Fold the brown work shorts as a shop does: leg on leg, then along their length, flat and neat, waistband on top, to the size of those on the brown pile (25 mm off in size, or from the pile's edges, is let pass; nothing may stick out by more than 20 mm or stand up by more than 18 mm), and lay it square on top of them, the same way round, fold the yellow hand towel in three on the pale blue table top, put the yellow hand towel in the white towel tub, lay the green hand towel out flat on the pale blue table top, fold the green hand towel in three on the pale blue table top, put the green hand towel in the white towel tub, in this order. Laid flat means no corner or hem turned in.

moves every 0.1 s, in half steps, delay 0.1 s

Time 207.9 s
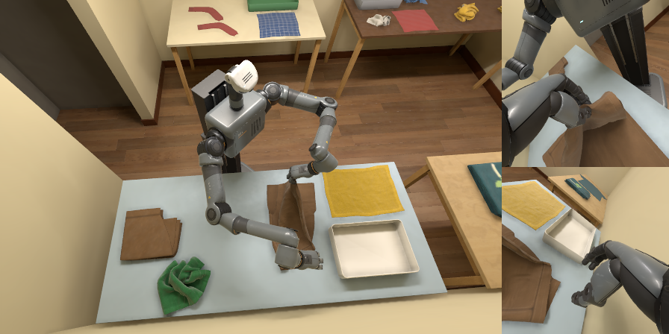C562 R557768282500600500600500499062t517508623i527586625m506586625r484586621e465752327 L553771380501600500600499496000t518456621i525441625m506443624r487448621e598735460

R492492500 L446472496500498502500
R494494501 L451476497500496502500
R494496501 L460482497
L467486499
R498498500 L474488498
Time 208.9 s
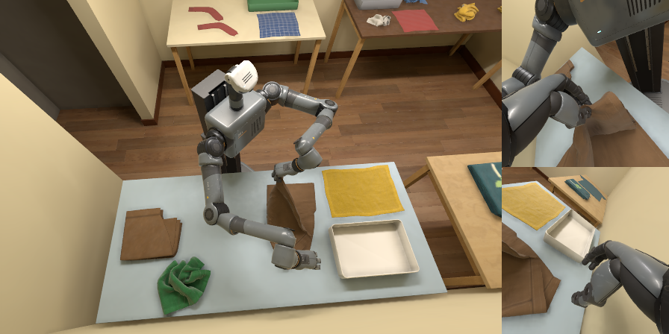C562 R554766282500600500600500499062t517508623i527586625m506586625r484586621e464751327 L537763379500600500600500499000t518456621i525441625m506443624r487448621e596732454

L500500502500498500500
hold
hold
L500498500
hold
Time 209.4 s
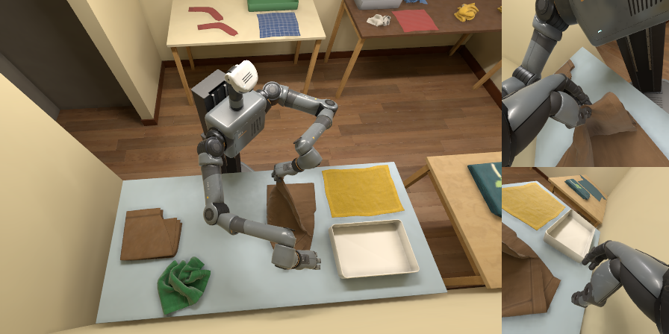C562 R554766282500600500600500499062t517508623i527586625m506586625r484586621e464751327 L537763379500600500600500499000t518456621i525441625m506443624r487448621e596732455

hold
hold
hold
hold
hold
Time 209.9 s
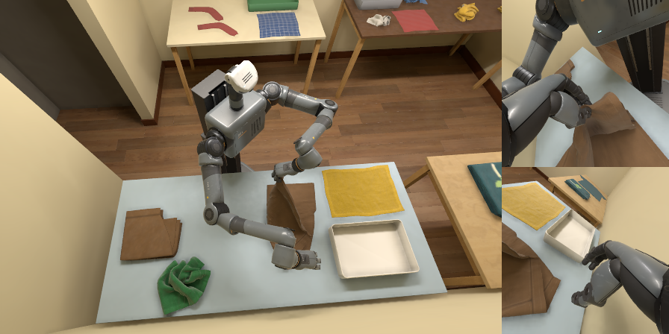C562 R555766282500600500600500499062t517508623i527586625m506586625r484586621e464751327 L537763379500600500600500499000t518456621i525441625m506443624r487448621e596732455

hold
hold
hold
hold
hold
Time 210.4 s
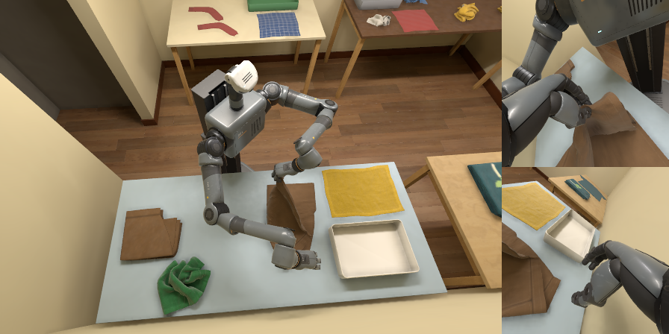C562 R554766282500600500600500499062t517508623i527586625m506586625r484586621e464751327 L537763379500600500600500499000t518456621i525441625m506443624r487448621e596732455

hold
hold
hold
R501502504500498498500
R502506509t500501500i500499500m500499500r500499500
R503510515500494498500
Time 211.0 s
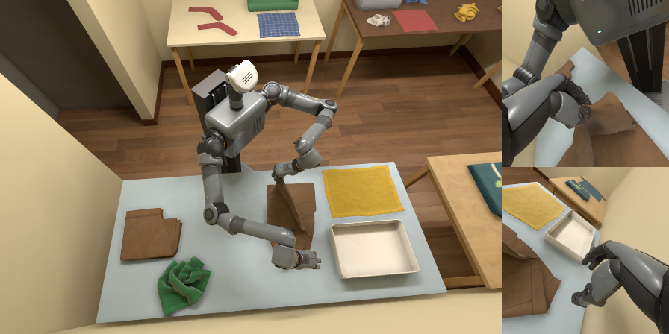C562 R555767283501600500600499500062t517508623i527586625m506586625r484586621e463752327 L537763379500600500600500499000t518456621i525441625m506443624r487448621e596732455

R506516520502492499500t500502500i500498500m500498500r500498500
R510524527503490497500t500505500i500498500m500499500
R513530534501488494500t500502500i500498500m500498500r500498500
R513536540502484492500t500505500i500497500m500498500r500497500
R516542545504480493500t501513499i499492499m500495499r500496500
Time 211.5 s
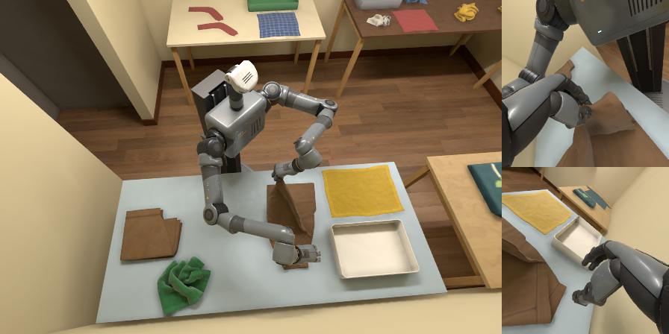C562 R558774291505600502599495511055t517512623i527583625m506583625r484583621e462758329 L537763379500600500600500499000t518456621i525441625m506443624r487448621e596732455

R520546548504480493500t500502500i500497500m500496500
R520550548504480491500t500507500i500495500m500496500r500496500
R520552548504478491500t500497500i500499500m500499500r500498500
R520552546504478491500t500503500i500498500r500496500
R521552544504478491500t501511498i499493499m500496499
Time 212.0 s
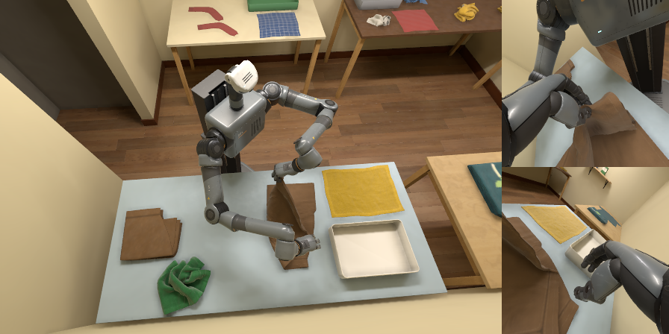C562 R563787304512599507594486530043t517518623i526577624m506579624r485578621e462766333 L537763379500600500600500499000t518456621i525441625m506443624r487448621e596732455

R520552539504480493500t500501500i500497500m500496500r500496500
R522554540502482492500m500496501e509518512
R525558541502484490500t500501500i500499500m500500501r500497500
R524560538502486492500t500499500i500499500m500499500
R524558538502486492500t500502500m500498500r500497500
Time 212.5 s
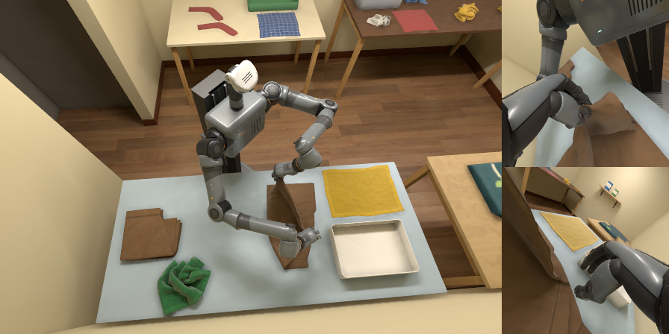C562 R570803315518598512586478545035t517523623i526572624m506575625r485574621e465772338 L537763379500600500600500499000t518456621i525441625m506443624r487448621e596732455

R521556534502486492500t500511498i500494499m500495499
R518552527500486492500t500501501i500498501m500496500r500498500
R513544522499488494500t500504500i500498500m500498500
R509538516501492496500t500495501i500502500
R506534510i500501500
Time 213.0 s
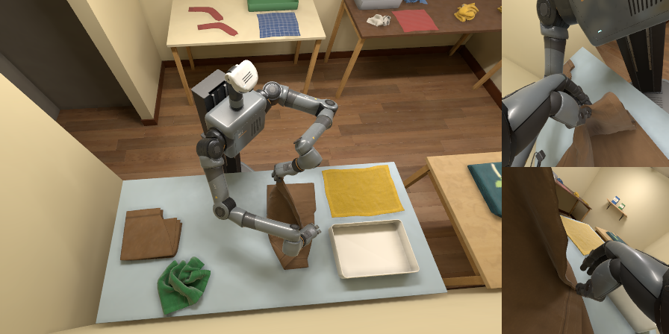C562 R574816322522596516579473555027t517527623i526570624m506571624r485571621e470776342 L537763379500600500600500499000t518456621i525441625m506443624r487448621e596732455

R504532509500500498500
R503528507
R503524507
R503518505
R501514502
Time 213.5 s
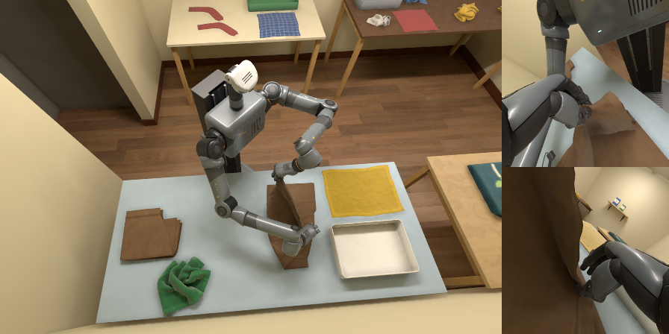C562 R576823324523596516579472555031t517523623i526571624m506571624r485571621e471778344 L537763379500600500600500499000t518456621i525441625m506443624r487448621e596732455

R500510502
R500506502
hold
R500502500
hold
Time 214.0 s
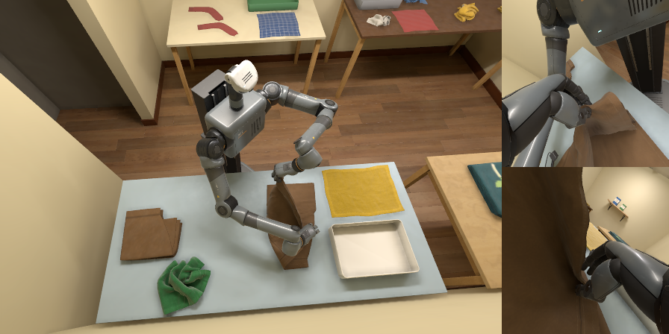C562 R576825324523596516579472555031t517523623i526571624m506571624r485571621e471779345 L537763379500600500600500499000t518456621i525441625m506443624r487448621e596732455

hold
Rt499499500
hold
Rt500502500i500498500m500498500r500497500
Rt500503500m500499500r500495500
R502502500t501512498i500494499m500497499
Rt500503500i500497500m500496500r500497500
Rt500505499i500497500m500498500r500497500
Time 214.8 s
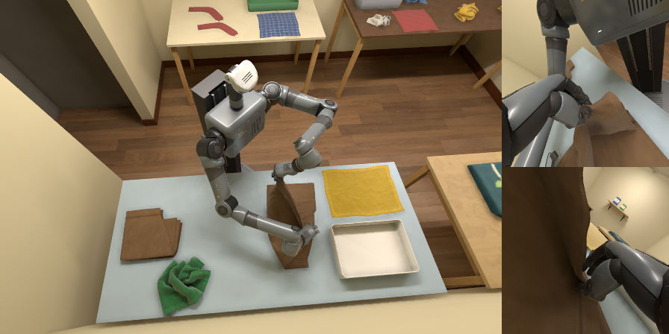C562 R576826324523596516579472555020t517531622i525566624m506568624r486566621e472779345 L537763379500600500600500499000t518456621i525441625m506443624r487448621e596732455

Rt501512496i499493498m500496499r500497500
Rt500501501i500497500m500497500r500497500
Ri500498501m500496501
Rt500498501i500501500m500500501r500497500
Rt501515495i499491497m500495498r500496500
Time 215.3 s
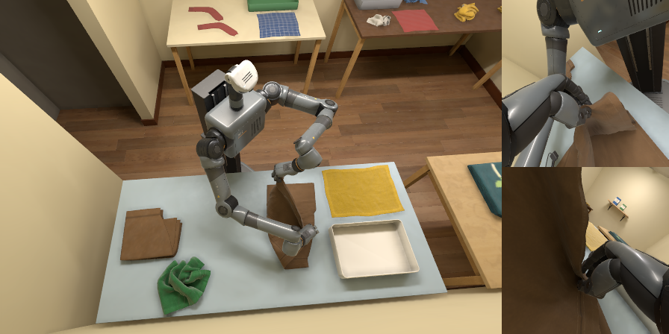C562 R576826324523596516579472555014t517533623i525562624m506563625r486562621e472779345 L537763379500600500600500499000t518456621i525441625m506443624r487448621e596732455

Rt499498501i500500501m500499500r500501500
Rt499496502m500498501r500497500
Rt499497502i500499501m500497501r500495500
Rt500502501i500495500m500495500
Rt500504500i499494500m500495500r501494500
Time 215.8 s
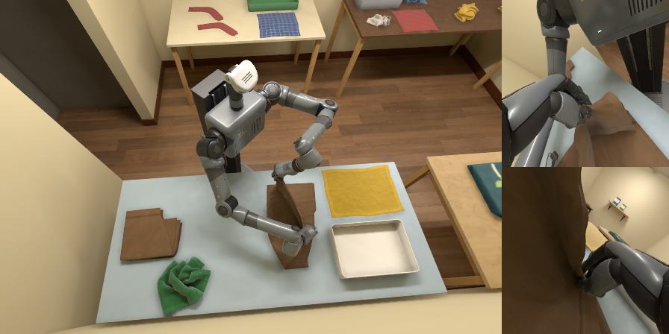C562 R576826324523596516579472555007t517536624i525559625m506559625r487556621e472779345 L537763379500600500600500499000t518456621i525441625m506443624r487448621e596732455

Rt500505500i500495500m500495500r501494500
Rt500505500i499494500m500495500r501494500
Rt500505500i499494500m500494500r500495499
Rt500507500i499493499m500494500
Ri499493498m500494499r500498500
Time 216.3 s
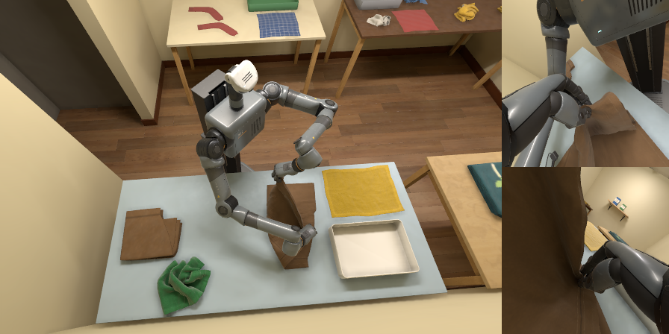C562 R576826324523596516579472555000t516537625i524554626m506552626r487549621e472779345 L537763379500600500600500499000t518456621i525441625m506443624r487448621e596732455

Rt502518494i499488496m500494497
R500502500t504531487i498480492m500490495
Rt506541480i498475488m500488493
Rt506540480
hold
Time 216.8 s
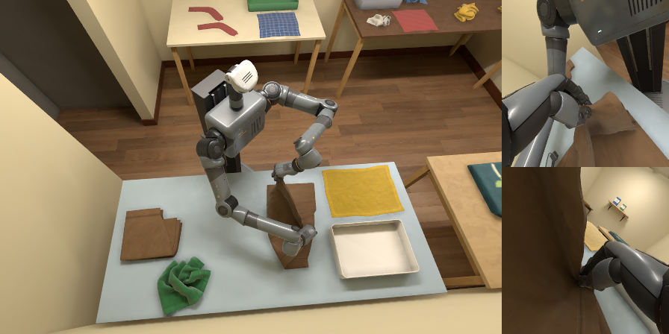C562 R576826324523596516579472555000t515539625i524552625m506551626r487548621e472779345 L537763379500600500600500499000t518456621i525441625m506443624r487448621e596732455

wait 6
R498498500
R497492497500502502500
R493484494499504504500
R491476494499504506500
R488472491499506506500
R487468487497508505500
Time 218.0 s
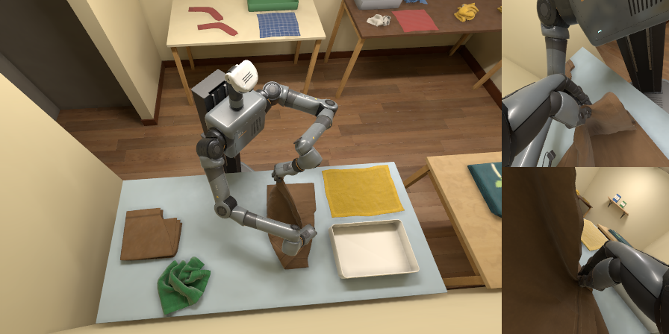C562 R574822323520597515581475553000t515539625i524552625m506551626r487548621e469778343 L537763379500600500600500499000t518456621i525441625m506443624r487448621e596732455

R485468486496508507500
R485470486498508508500
R483472484498508508500
R481472483496506507500
R482472481496506507500
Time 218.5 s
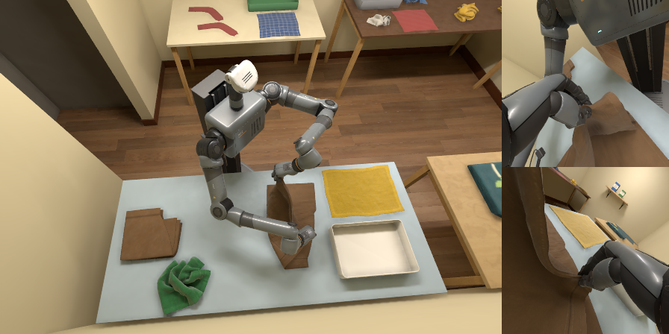C562 R570814319515598511586482547000t515539625i524552625m506551626r487548621e465775340 L537763379500600500600500499000t518456621i525441625m506443624r487448621e596732455

R482474481496508507500
R481478483496508507500
R485482486497506505500
R488486489497504503500
R494492492499502504500
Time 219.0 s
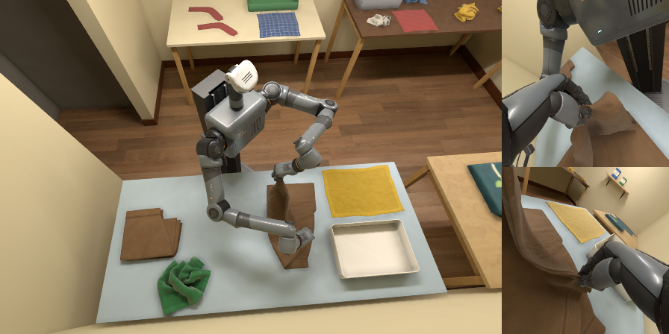C562 R565808314509599506590489542000t515539625i524552625m506551626r487548621e462773338 L537763379500600500600500499000t518456621i525441625m506443624r487448621e596732455

hold
R500498500
hold
hold
hold
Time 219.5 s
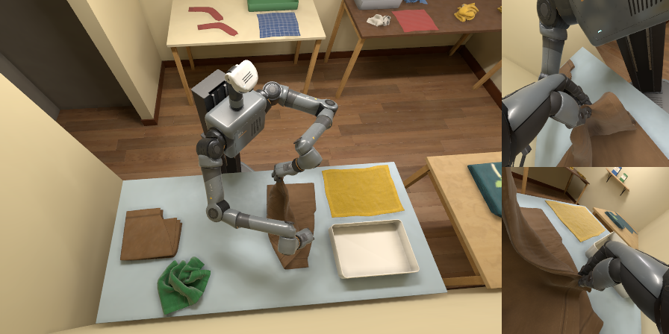C562 R564807313508599506590490541000t515539625i524552625m506551626r487548621e462772337 L537763379500600500600500499000t518456621i525441625m506443624r487448621e596732455

R498498500
R495496497 L498498500
R492492492498502500500 L494496499
R486486489498504501500 L490496500
R481482483499506504500 L488494499
R478478480499508504500 L488494499
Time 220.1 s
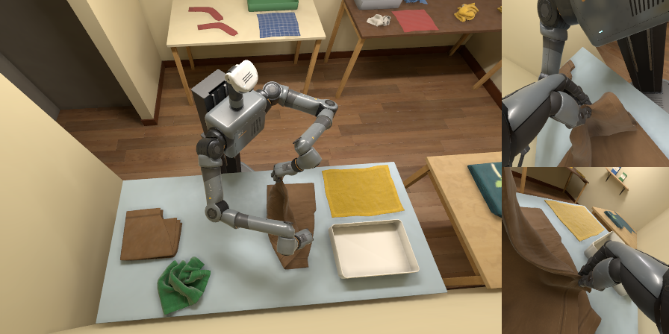C562 R562805311507600505591491540000t515539625i524552625m506551626r487548621e460771336 L535762379500600500600500499000t518456621i525441625m506443624r487448621e596732454

R474474478497510503500 L486492497
R471472475497510503500 L484492496
R469472476497510503500 L482492498
R467472474497510503500 L480492497
R469474476499510506500 L482492498
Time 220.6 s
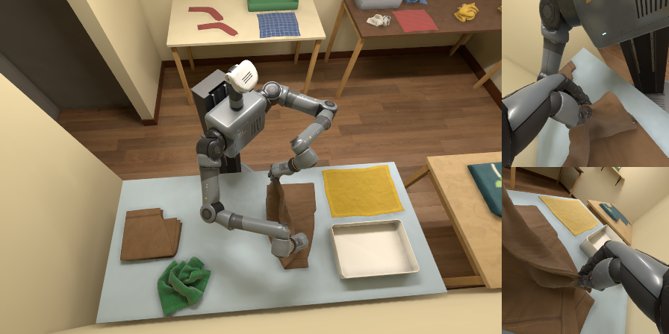C562 R554798304504600502595495531000t515539625i524552625m506551626r487548621e454769334 L531761378500600500600500499000t518456621i525441625m506443624r487448621e595731451

R469476476499510506500 L484494498
R469478476497510503500 L484496498
R466482478497510503500 L482496498
R466482478497508503500 L480496497e494490488
R466484478500508502500 L482496496
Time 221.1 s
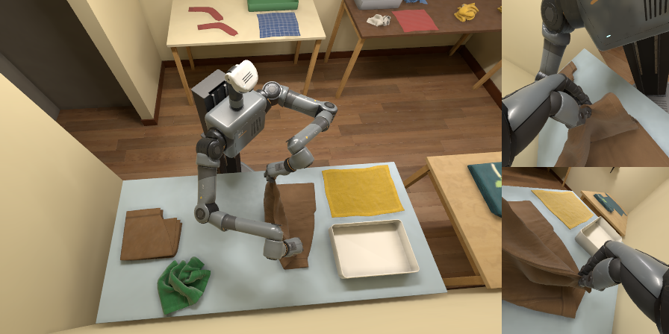C562 R545792298501600500598499522000t515539625i524552625m506551626r487548621e448766333 L526759377500600500600500499000t518456621i525441625m506443624r487448621e594730448

R466484480500508500500 L484496496
R468486480500506500500 L484498498
R468486480500506500500 L484498498
R465486482500508500500 L484498498
R465488482500508500500 L484498498
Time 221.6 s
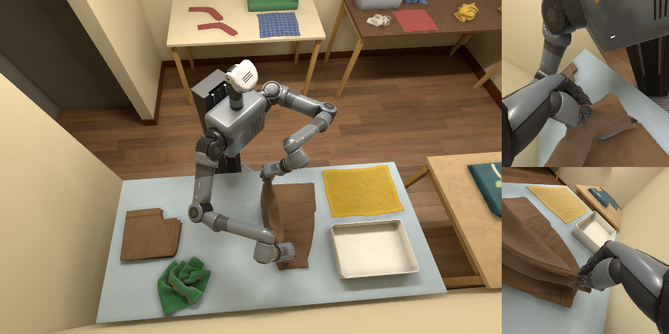C562 R536788292501600500599500516000t515539625i524552625m506551626r487548621e441764333 L522759376500600500600500499000t518456621i525441625m506443624r487448621e593729446

R467490484500506500500 L484498498
R470492487500506500500 L484498498
R476492488 L488500499
R480494489500504502500 L492500500
R483498492 L494498501
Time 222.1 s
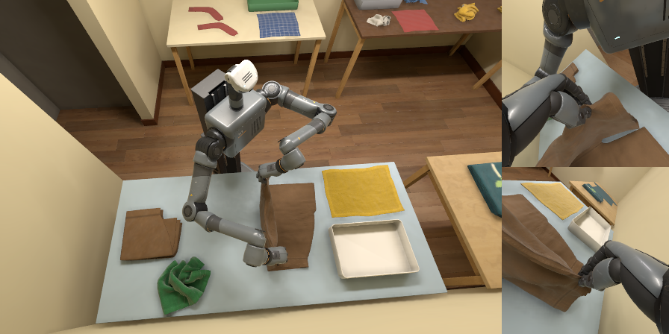C562 R528785288501600499599499510000t515539625i524552625m506551626r487548621e436763334 L518759376500600500600500499000t518456621i525441625m506443624r487448621e592729444

R489498495500502500500 L496498501
R494498499 L496500499
L498500500
R500500500
hold
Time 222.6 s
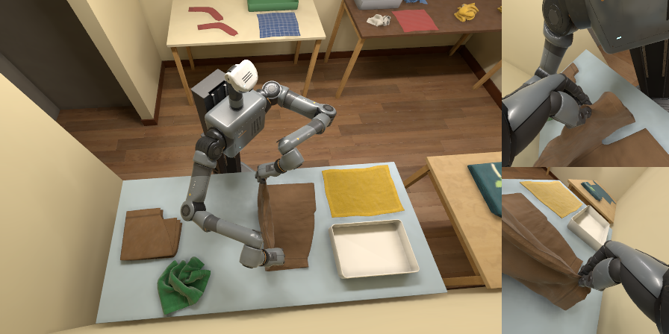C562 R526785287500600499600500509000t515539625i524552625m506551626r487548621e435763334 L517759376500600500600500499000t518456621i525441625m506443624r487448621e591729443

hold
hold
hold
hold
hold
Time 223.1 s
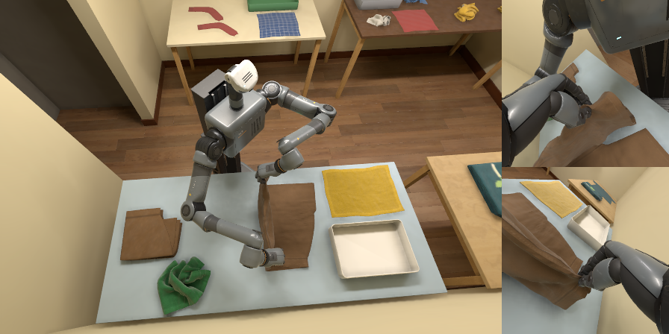C562 R526785287500600499600500509000t515539625i524552625m506551626r487548621e435763334 L517759376500600500600500499000t518456621i525441625m506443624r487448621e591729443

hold
hold
hold
hold
hold
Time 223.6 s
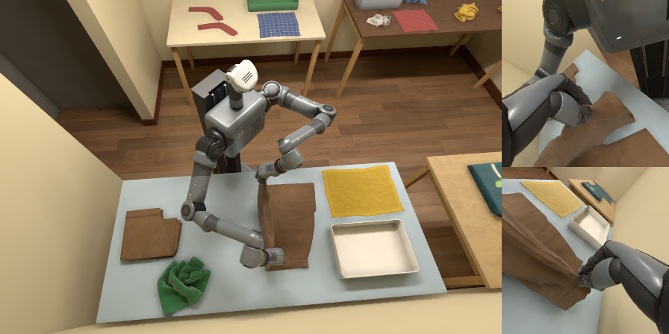C562 R526785287500600499600500509000t515539625i524552625m506551626r487548621e435763334 L517759376500600500600500499000t518456621i525441625m506443624r487448621e591729443

hold
hold
hold
hold
hold
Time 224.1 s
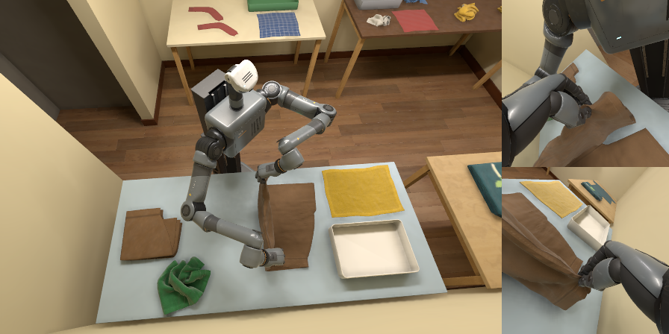C562 R526785287500600499600500509000t515539625i524552625m506551626r487548621e435763334 L517759376500600500600500499000t518456621i525441625m506443624r487448621e591729443

hold
L500500500
R500500500500502500500 L500504500
L500508502
L501512502
R501502502 L504516501
R501502502502500500500 L506520501
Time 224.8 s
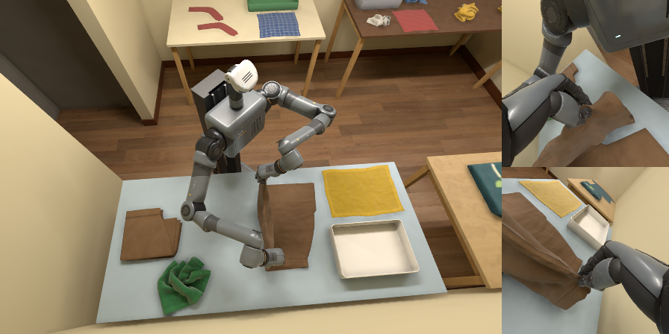C562 R526785287500600500600500508000t515539625i524552625m506551626r487548621e435763334 L517761376500600500600500499000t518456620i525441625m506443624r487448621e592730444

R504504501 L508522502
R506504499 L512522501
R512506501499502504500 L520520503500500502500
R518506502499504506500 L528518502499498506500
R526506504499504506500 L538516505500496508500
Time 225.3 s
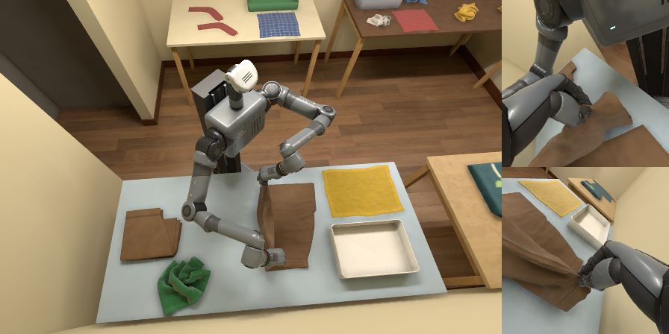C562 R528787287498600500600502507000t515539625i524552625m506551626r487548621e438763334 L521767376499600500600501500000t518456620i525441625m506443624r487448621e593734447

R530508503499504506500 L544514506500496508500e513510532
R532508503499504506500 L546514505500498508500
R528510502499504506500 L546516505500498508500
R528512502499502506500 L544520504500496508500
R528514502499502506500 L540522503499496506500t503476488
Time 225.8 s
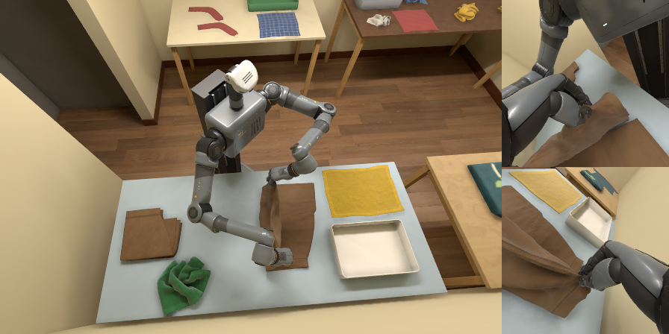C562 R536790288493600499600508504000t515539625i524552625m506551626r487548621e445763332 L532771377490600499600510503000t518456621i525441625m506443624r487448621e596739456

R526516502499504506500 L540524503499498506500
R526520502499504506500 L542528506500498508500m500509496
R526520502498504508500 L542530506500498508500i498521491
R526520502498504508500 L540530503501498506500
R526522504499504506500 L540532503501498506500
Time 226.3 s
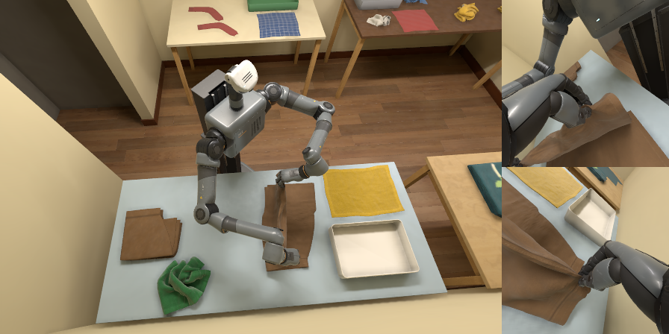C562 R543795288486599499599514500000t515539625i524552625m506551626r487548621e453763331 L544778378483599499598517505000t518456621i525441625m506443624r487448621e597744462

R526522504499502506500 L540532505500498508500
R524522502499502506500 L540532505500498508500
R524520502499504506500 L540534503500496508500e499512512
R524522503499504506500 L540536503500496508500
R524522503499502506500 L542536506500498508500
